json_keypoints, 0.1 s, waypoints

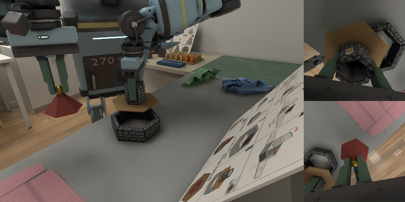R 500 -200 194, -1 0 -100, -6 -100 0, 15. L 384 5 102, 0 0 -100, 87 -50 0, 59. Base. Camera 919 -150 337, -84 33 -44, 38 93 -1
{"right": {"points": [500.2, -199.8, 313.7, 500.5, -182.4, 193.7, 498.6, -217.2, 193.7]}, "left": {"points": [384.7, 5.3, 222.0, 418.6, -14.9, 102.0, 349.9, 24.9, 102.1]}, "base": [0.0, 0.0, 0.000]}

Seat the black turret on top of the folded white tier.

{"right": {"points": [500.6, -199.1, 313.7, 500.6, -184.7, 193.7, 499.0, -213.9, 193.8]}, "left": {"points": [383.3, -1.5, 221.2, 412.0, -19.1, 101.2, 354.0, 14.5, 101.2]}, "base": [-0.8, 0.1, 0.000]}
